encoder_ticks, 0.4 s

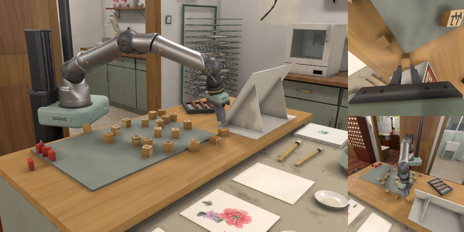R joints 20 60 15 50 -2 60 -47, 766 -129 73, 21 15 -97, -57 82 0, 22. Torso joints 511. Base. Camera 835 -1341 468, -21 93 -30, 98 22 1
2271,2731,2219,2619,2024,2736,1514,22,511,0,0,2048

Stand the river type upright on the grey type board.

2261,2771,2215,2602,2021,2712,1515,42,511,0,0,2048
